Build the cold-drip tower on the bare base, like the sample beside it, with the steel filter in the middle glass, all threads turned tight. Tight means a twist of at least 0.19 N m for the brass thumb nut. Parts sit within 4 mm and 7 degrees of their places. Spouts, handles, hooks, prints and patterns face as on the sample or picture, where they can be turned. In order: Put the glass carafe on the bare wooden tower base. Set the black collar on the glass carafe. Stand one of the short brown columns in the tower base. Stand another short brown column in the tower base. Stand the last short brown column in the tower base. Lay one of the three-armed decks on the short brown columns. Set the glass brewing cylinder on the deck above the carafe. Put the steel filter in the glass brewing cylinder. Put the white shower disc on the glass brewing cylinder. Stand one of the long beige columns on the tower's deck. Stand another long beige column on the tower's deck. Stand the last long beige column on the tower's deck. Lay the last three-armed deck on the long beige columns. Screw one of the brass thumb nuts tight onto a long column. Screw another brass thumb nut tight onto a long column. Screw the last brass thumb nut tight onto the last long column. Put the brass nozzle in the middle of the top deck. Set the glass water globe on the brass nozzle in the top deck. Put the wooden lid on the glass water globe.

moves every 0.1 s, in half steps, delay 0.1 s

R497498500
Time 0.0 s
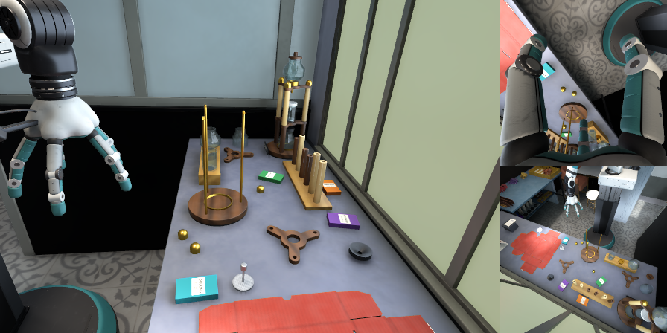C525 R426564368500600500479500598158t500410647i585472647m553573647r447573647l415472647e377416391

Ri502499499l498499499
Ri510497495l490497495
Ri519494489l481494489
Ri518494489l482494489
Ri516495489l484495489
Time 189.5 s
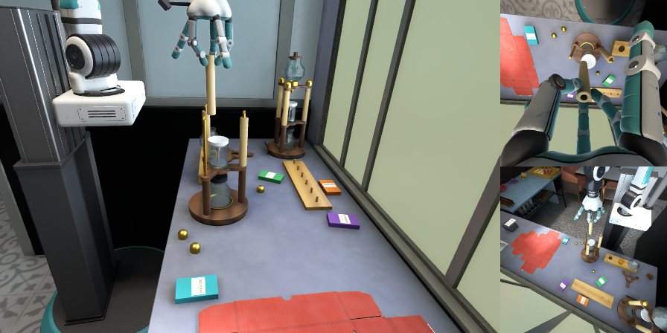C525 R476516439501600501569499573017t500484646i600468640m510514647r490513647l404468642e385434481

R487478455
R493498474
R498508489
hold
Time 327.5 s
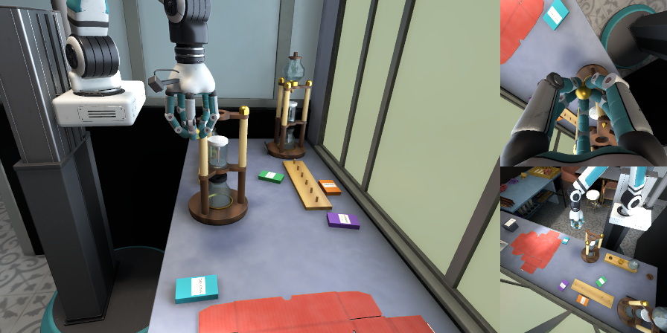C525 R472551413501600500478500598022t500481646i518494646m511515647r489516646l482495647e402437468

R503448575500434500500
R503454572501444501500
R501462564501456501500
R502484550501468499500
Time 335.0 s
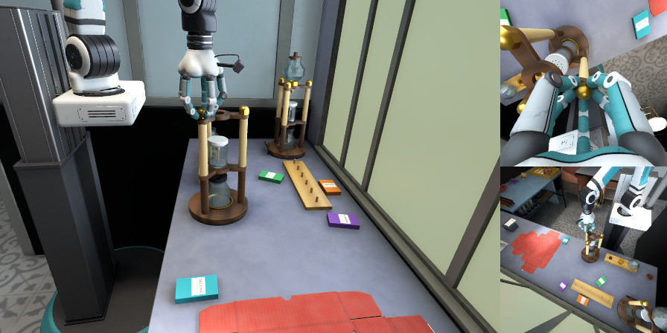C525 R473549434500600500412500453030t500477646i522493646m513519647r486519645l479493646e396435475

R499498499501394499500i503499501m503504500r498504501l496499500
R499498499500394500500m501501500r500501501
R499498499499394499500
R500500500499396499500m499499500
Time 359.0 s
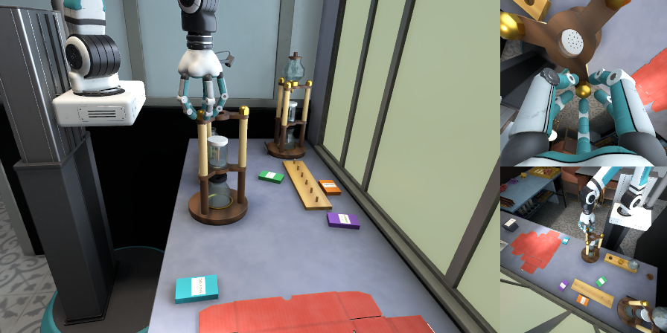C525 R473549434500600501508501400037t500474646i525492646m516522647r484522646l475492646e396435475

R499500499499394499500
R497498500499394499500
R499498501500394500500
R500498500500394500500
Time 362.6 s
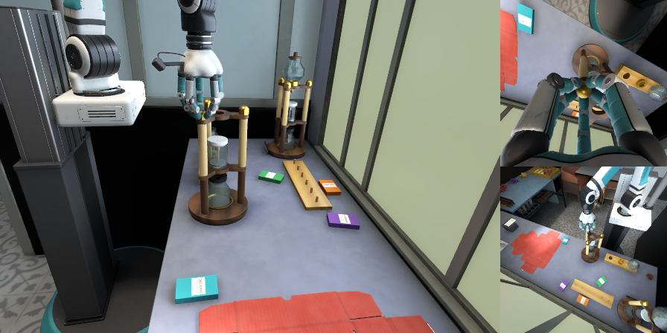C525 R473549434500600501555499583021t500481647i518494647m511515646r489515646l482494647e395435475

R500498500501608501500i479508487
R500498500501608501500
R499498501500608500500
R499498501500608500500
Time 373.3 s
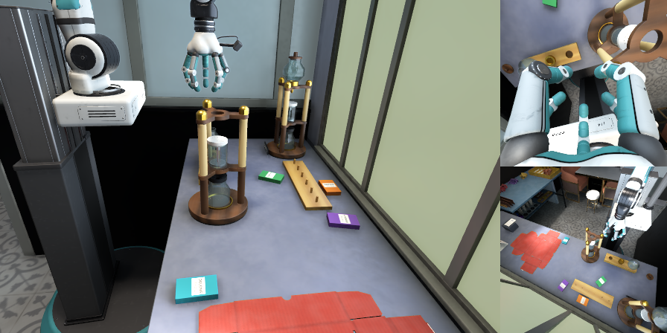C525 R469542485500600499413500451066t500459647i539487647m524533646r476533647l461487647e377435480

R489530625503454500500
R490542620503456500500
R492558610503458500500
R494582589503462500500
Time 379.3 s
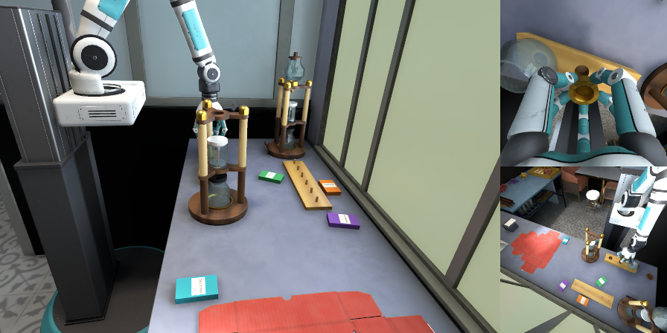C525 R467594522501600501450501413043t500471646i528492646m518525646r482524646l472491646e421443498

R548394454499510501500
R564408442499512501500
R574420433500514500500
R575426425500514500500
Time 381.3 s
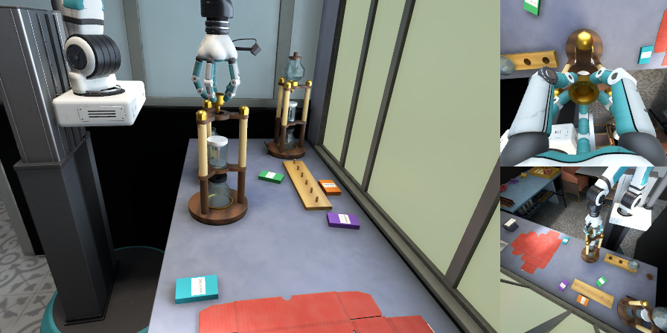C525 R481543449500600501421500438043t500471646i527492646m518525646r482524646l472491646e395435477

R499504499
hold
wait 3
R499498501
Ri479505489m486485490r514483490
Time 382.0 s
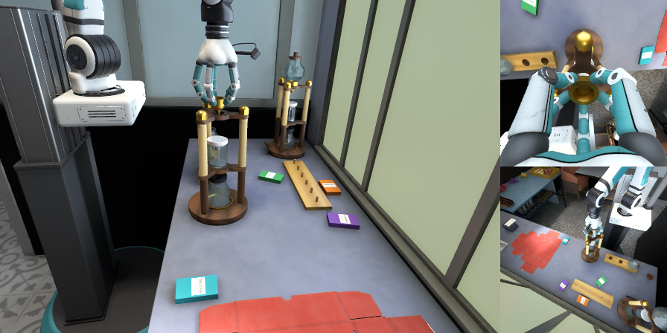C525 R481544449500600501421500438043t500471646i527492646m518525646r482524646l472491646e395435477

hold
R499498499
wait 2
R499502499
R499504499
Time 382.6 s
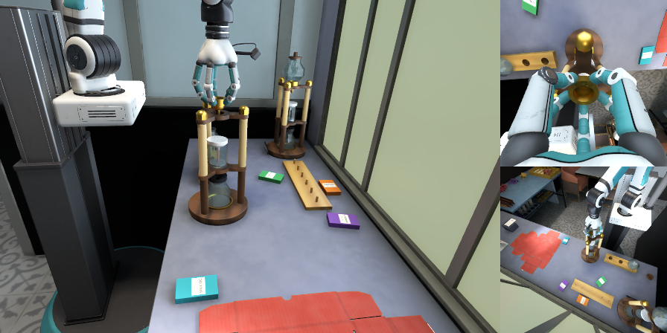C525 R481544449500600501421500438043t500471646i527491646m517525646r482524646l472491646e395435477

R499504499
R501504499
R501506499
R499508499
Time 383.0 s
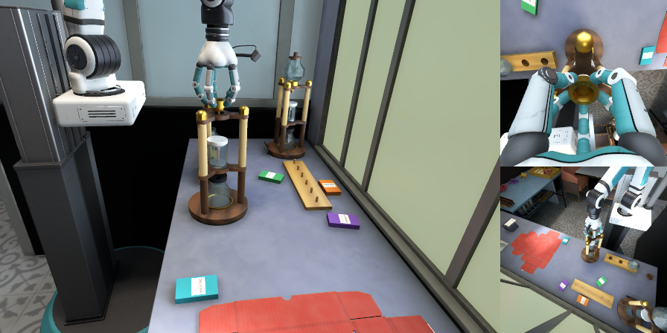C525 R482545449500600501421500438043t500471646i527491646m517525646r482524646l472491646e396435477

R497510500
R499510499
R499510499
R499510499
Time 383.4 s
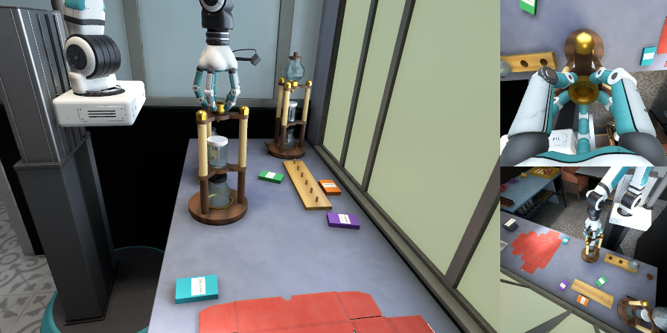C525 R482548449500600501421500438043t500471646i527492646m517525645r482524646l471491646e398435477

R499510499i480505490m487485491
R500508500
hold
R499500499
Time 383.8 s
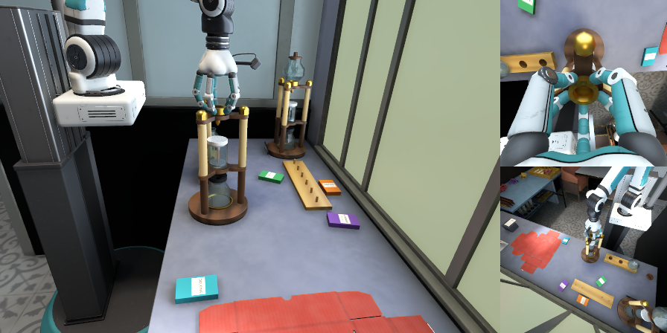C525 R482550449500600501421500438043t500471646i527492646m517525645r482524646l471491646e398435476

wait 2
Rt500508497i490503496m493492496r507491496l512503495
Rt500500501i499500500m500499500r500499500l501500500
R499498499t500499500i501500500m500501500r500501500l499500500
Rr500501500
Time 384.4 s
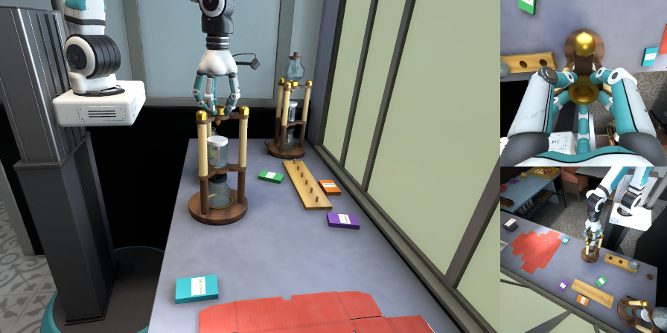C525 R482550449500600501421500438047t500469647i529491647m518526646r481526647l470491647e398435476

R499498499t500500499i500500499m500501499
R499496499t500499499i501500499r500500499l499500499
R500488500t500495500i505498500m503504500r497504500l495498500
R500478500t500492500i507497500m505505501r496505500l494497500
R499472499t500494500i506498501r497505500
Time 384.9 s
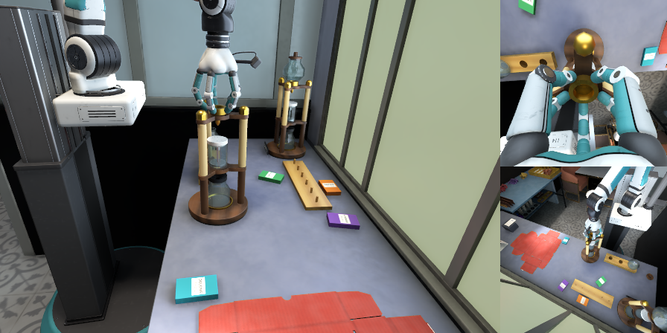C525 R482547449500600501421500438055t500465647i533490646m520529646r479529647l466490647e397435477

R499474499t500498500m502502501r499502500l498499500
R499484499
Rm499499500
hold
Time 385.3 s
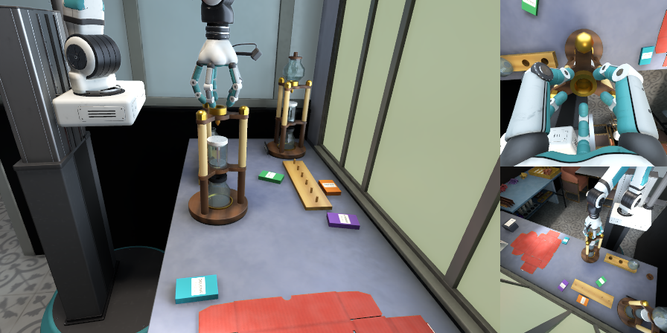C525 R482544449500600500421500438059t500463646i536489647m522531647r477531647l464488647e396435477

hold
R499486501t500496500i503499500m502502500r498503500l497499500
R498470504500498500500
R496456514500494500500r499502500
R492454526500492500500
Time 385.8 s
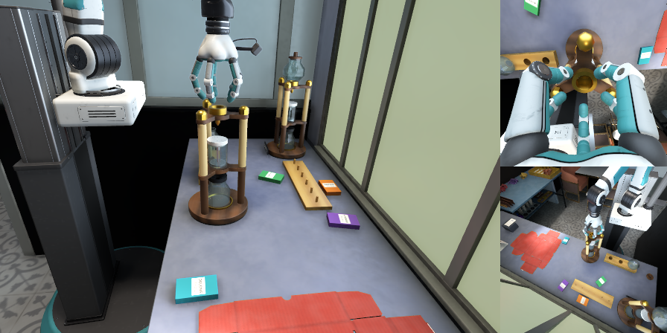C525 R481539451500600500422500437065t500459646i538488647m524532647r476533647l461488647e393434478

R489466548500490500500
R485488567500488500500
R483510588500482500500
R479524602500478500500
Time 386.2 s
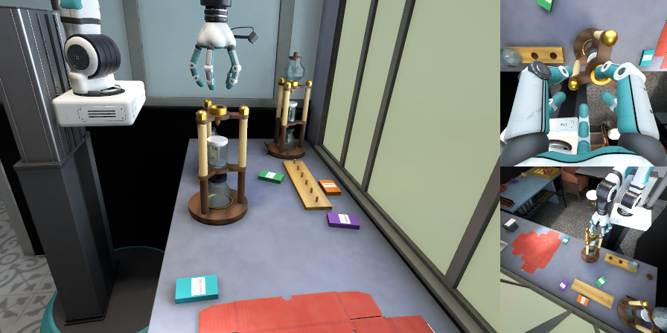C525 R479535465500600500429500430066t500459646i539488647m524533647r476533647l461487647e386434480

R477530609500476500500
R477532612503474500500
R477532615503472500500
R477532615503470500500
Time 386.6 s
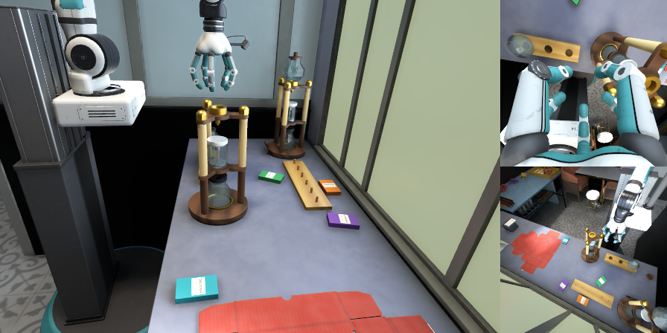C525 R474542489500600499443500418066t500459646i539488647m524533647r476533647l461487647e383434480

R477534615503468500500
R479534614501470501500
R479534614500470500500
R477534615501470499500
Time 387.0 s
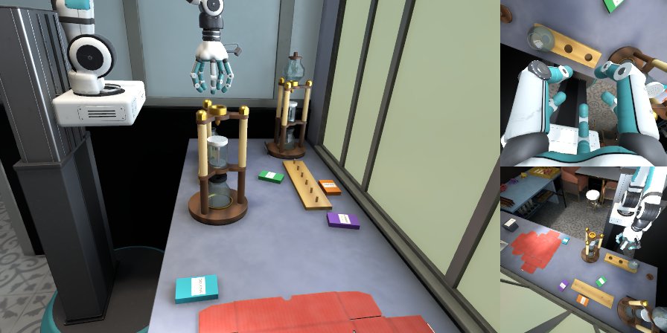C525 R469549513500600499463499407066t500459646i539488647m524533647r476533647l461487647e389434481

R476534613503470500500
R479538611503472500500
R482554602503474500500
R483570591503476500500
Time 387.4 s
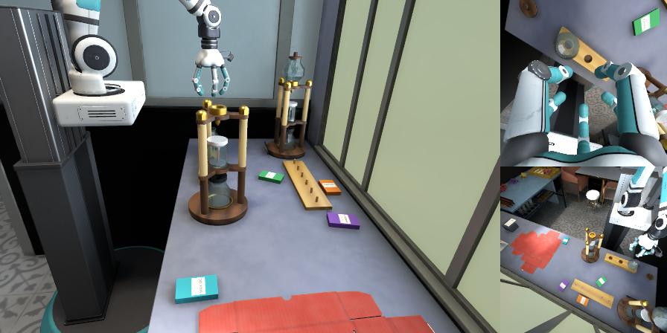C525 R465558537500600499484499401066t500459646i539488647m524533647r476533647l461487647e398435489

R487588569503478500500
R491598546503480500500
R496592525503486500500
R500578508503492500500
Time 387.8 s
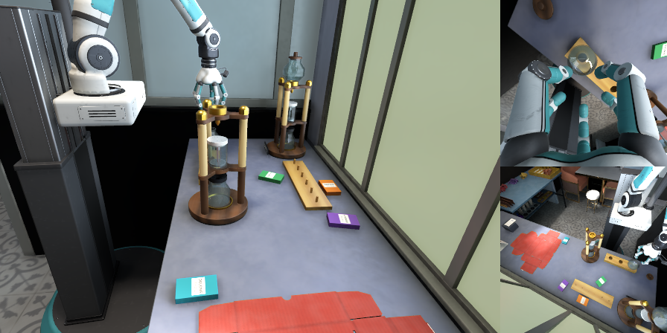C525 R462576548500600499497499400066t500459646i539488647m524533647r476533647l461487647e408439499

R500558500
R497538497
R497516497
R499504499
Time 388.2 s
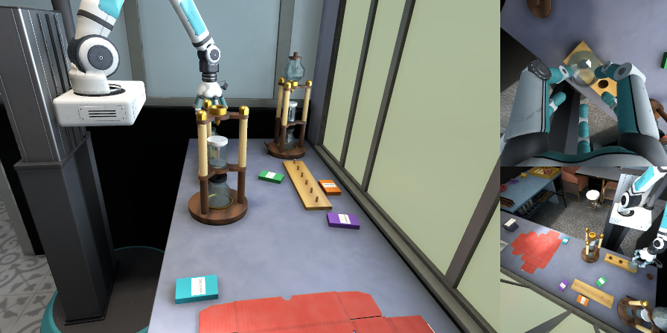C525 R462587549500600500499500400066t500459646i539488647m524533647r476533647l461487647e416443507

hold
hold
R499510496500498500500
R497524494
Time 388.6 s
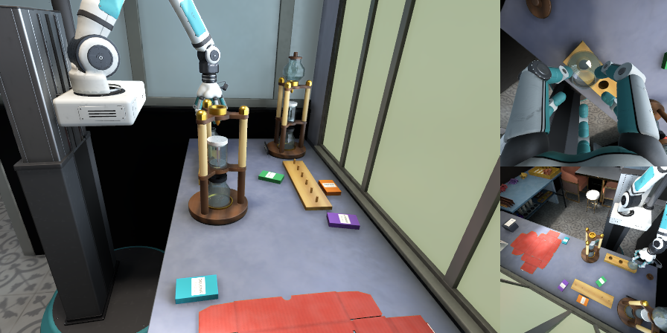C525 R463588549500600500499500400066t500459646i539488647m524533647r476533647l461487647e417444507

R496538496
R497544497
R497540497
R497528497
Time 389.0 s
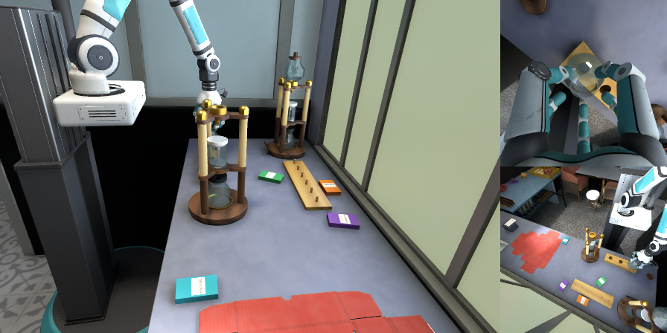C525 R462596549500600500500500400066t500459646i539488647m524533647r476533647l461487647e421447511

R499512499
R499502499
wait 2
R500500497t500503500i496501500m498497500r502497500l504501500
R500502497t500505500i495501500m497496500r503496500l505502500
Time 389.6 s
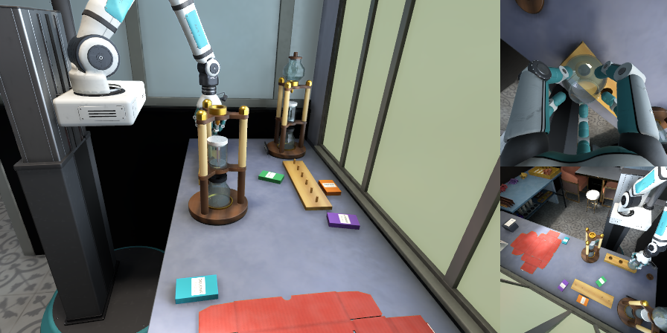C525 R462599549500600500500500400065t500459646i539488647m524533647r476533647l461487647e423449513

Ri495501500m497496500r503496500l505502500
Rt500505500i495502500m497496500r503496500l505502500
Rt500505500i495502500m497496500r503496500l505502500
Rt500505500i495502500m497496500r503496500l505501500
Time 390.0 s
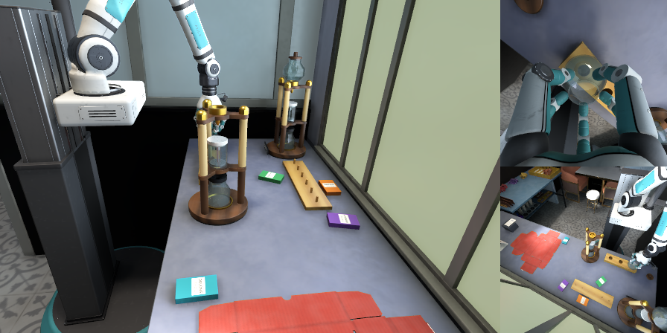C525 R462599549500600500500500400054t500465646i533489647m521528647r479528647l467489647e423449513

Rt500505500i495502500m497496500r503496500l506501500
Rt500505500i499500500m499500500r501498500l506501500
Rt500505498i491503497m495493497r505493497l508503497
Rt500514493i478507489m487482489r513482489l521507489
Rt500522488i467510480m480472481r520472481l532510480
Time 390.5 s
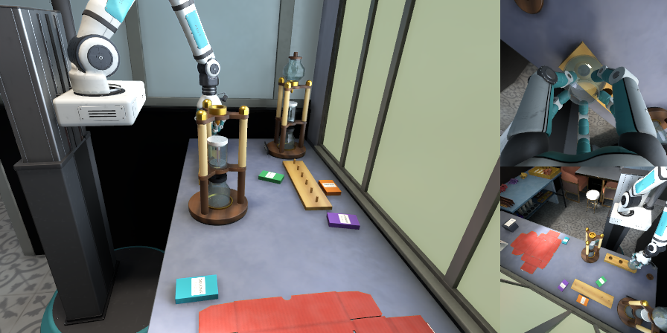C525 R462599549500600500500500400047t500469647i530491647m519526647r481526647l470491647e423449513

Rt500524487i465511478m479471479r521471479l534511478
hold
R497496497r520472480
Ri467510479
Rm479473480
hold
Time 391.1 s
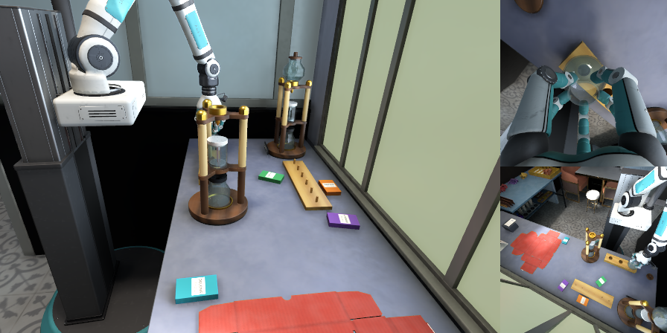C525 R462599548500600500500500400044t500470646i529491646m518525646r482525646l471491646e423449513

hold
R500480497
R500460497
R499434499
R497412497
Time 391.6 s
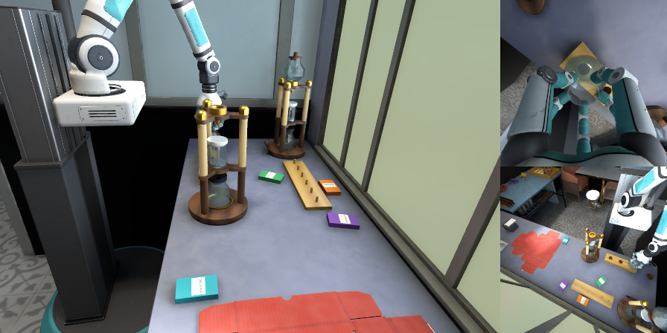C525 R462594548500600500500500400044t500470646i529491646m518525646r482525646l471491646e419445509

R497390497
R499376496500502500500
R501370489500508500500
R503370473499516501500
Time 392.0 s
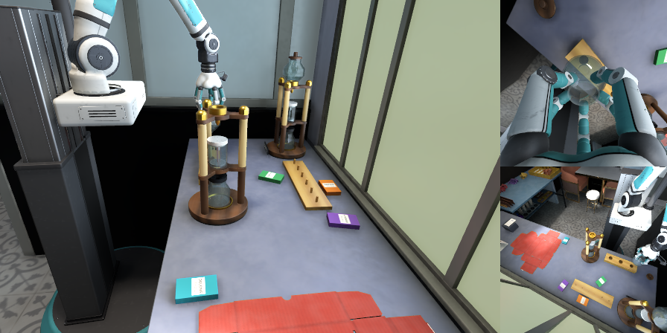C525 R462570548500600500499500400044t500470646i529491646m518525646r482525646l471491646e404437496

R508380449499524501500
R514394426500528500500
R518414403500530500500
R521430389499532501500
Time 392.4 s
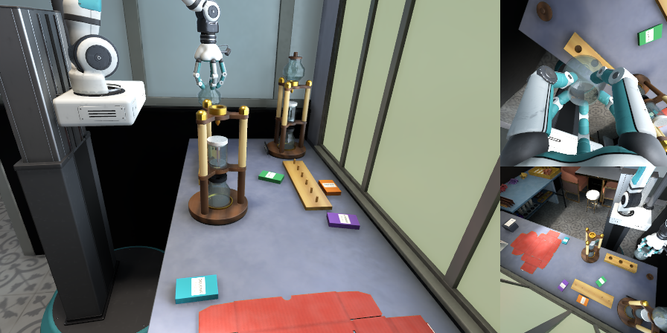C525 R464549539500600500484501401044t500470646i529491646m518525646r482525646l471491646e393435485

R525442381499536501500
R525448378497536500500
R523452377497538500500
R525452375499538499500
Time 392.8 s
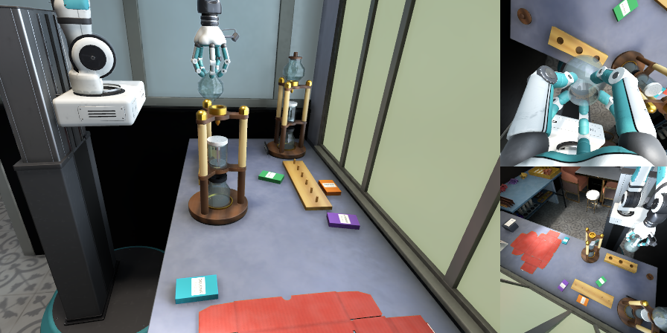C525 R469534512500600500457500410044t500470646i529491646m518525646r482525646l471491646e379435478

R526450377499538499500
R526450377499538501500
R526450377499536501500
R525452375497534500500
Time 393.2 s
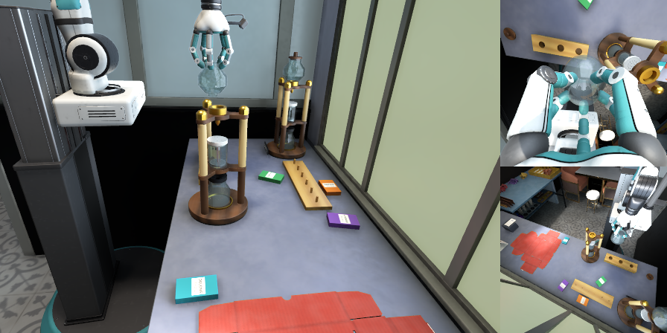C525 R474524486500600501434501425044t500470646i529491646m518525646r482525646l471491646e376435480

R525452378497532500500
R523454382497528500500
R521466398497522500500
R517482415499518501500
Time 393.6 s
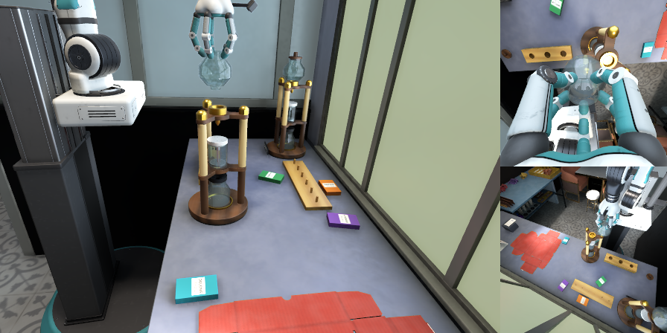C525 R479514461500600500419501441044t500470646i529491646m518525646r482525646l471491646e381434481

R513510437500514500500
R509534459499510499500i467510480m478474480
R504542480497506500500
R500534492
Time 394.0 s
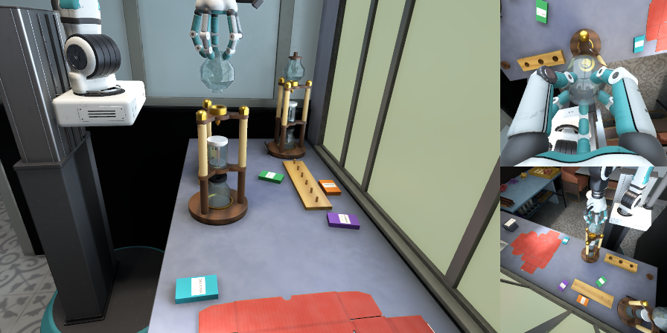C525 R481517450500600500414500449044t500471646i529491646m518525646r482525646l471491646e387434480

R500520497500502500500
R499506499
hold
hold
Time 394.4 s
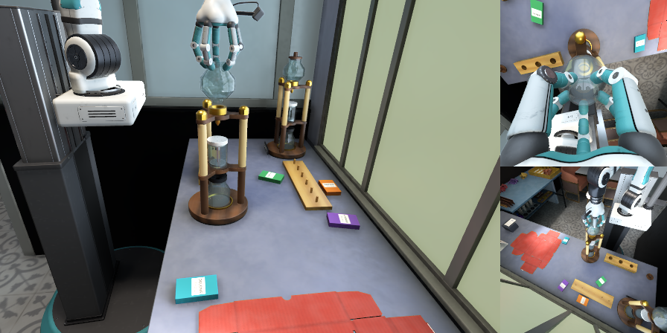C525 R481521450500600500413500450044t500471646i529491646m518525646r482525646l471491646e388434480

hold
R499500499
R499504499
R500506500
R500506500m479473481r521472480l533512478
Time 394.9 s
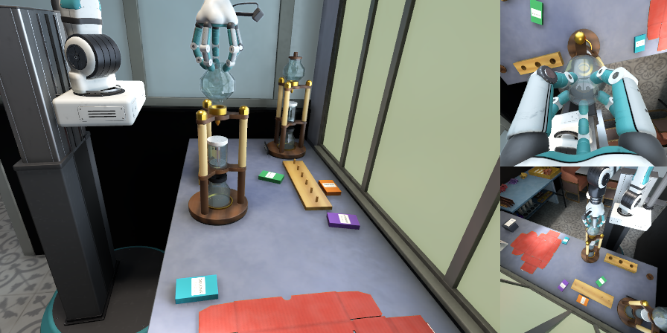C525 R482522450500600500413500450044t500471646i529491646m518525646r482525646l471491646e388434480

R499506499
R499506499
R499506499
R499506499
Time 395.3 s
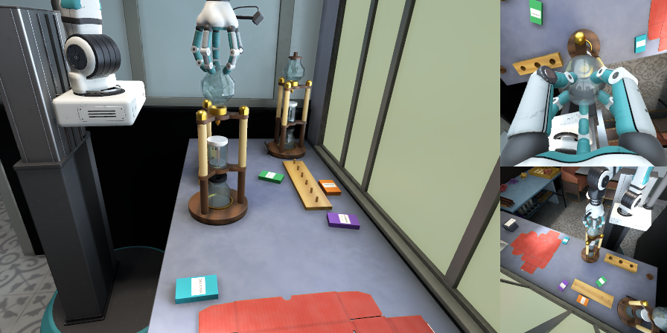C525 R482524449500600500413500450044t500471646i529491646m518525646r482525646l471491646e388434480

R499508499
R499508499
R499506499
R499506499
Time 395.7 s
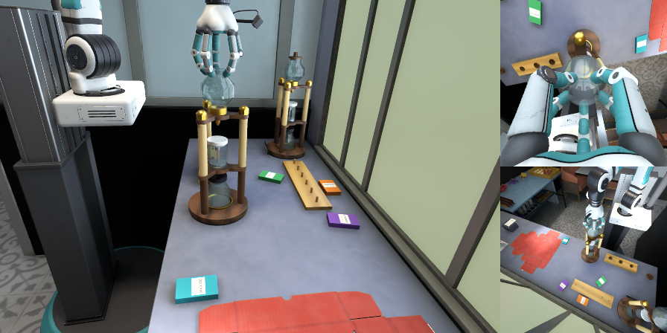C525 R482526449500600500413500450044t500471646i529491646m518525646r482525646l471492646e389434479

hold
R500502500
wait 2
Rt500526485i463511475m475470476r523468475l538512473
R499504499t500529483i460512471m473467472r525465471l541513469
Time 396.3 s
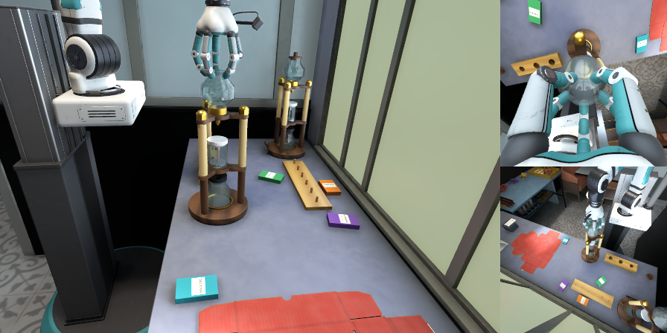C525 R482526449500600500413500450044t500471645i529491646m518525646r482525646l471492646e389434479

R499506499t500529482i459512470m473467471r525465470l541513468
R500510500
R500512500
R500512500
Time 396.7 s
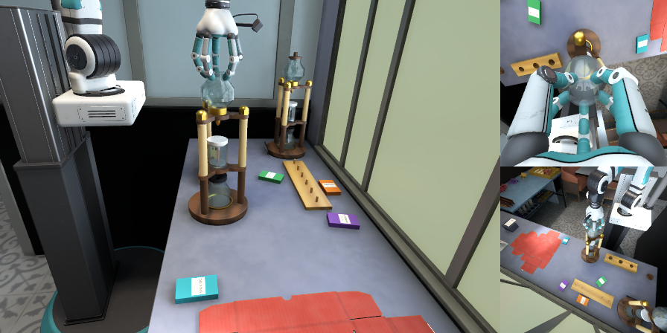C525 R482527450500600500413500450044t500471645i529492646m518525646r482525646l472492646e389434479

R499516499
R499522499
R499526499i459512470m474465470l541512470
R499530499
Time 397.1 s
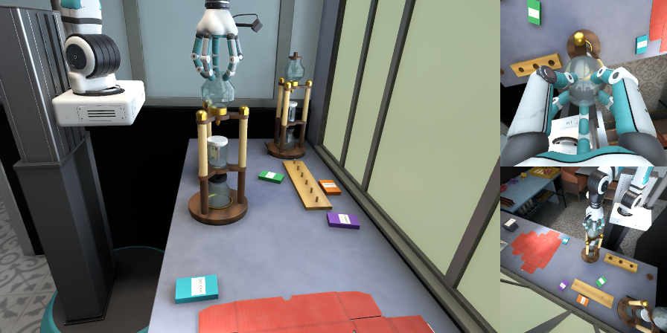C525 R482528449501600500413500450044t500471645i529492645m518525645r483525645l472492645e390434479

R500534500
R500540500
R500544500
R503500497
